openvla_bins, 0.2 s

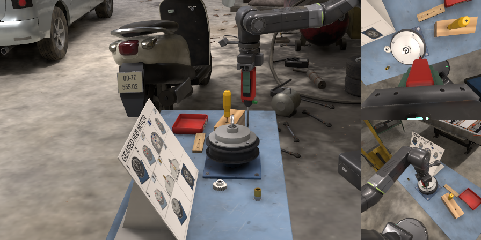R 224 -109 1656, 4 92 38, 37 -37 85, 42. Base. Camera 806, -4 -92 -38

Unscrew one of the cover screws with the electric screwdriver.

128 128 128 128 128 128 74 128 128 128
